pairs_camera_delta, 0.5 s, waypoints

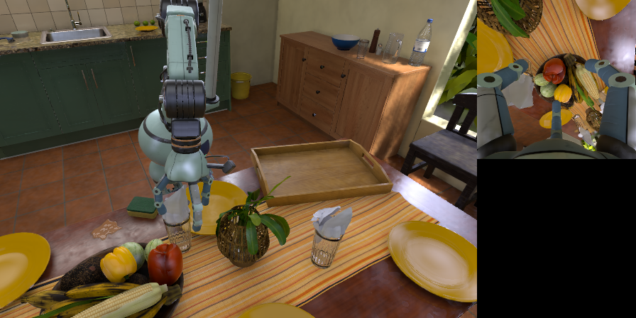R -114 117 649, -4 92 38, -56 29 -77, 99, tips 0 -58 147, 50 28 147, -50 29 147. Camera 1470, 0 -82 -58

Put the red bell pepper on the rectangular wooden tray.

position x=-26 y=+63 z=+17 rotation rx=+2.7 ry=-0.2 rz=+16.0 grip=+1 thumb thumb_x=+0 thumb_y=-1 thumb_z=+0 index index_x=+0 index_y=+1 index_z=+0 middle middle_x=+0 middle_y=+0 middle_z=+0
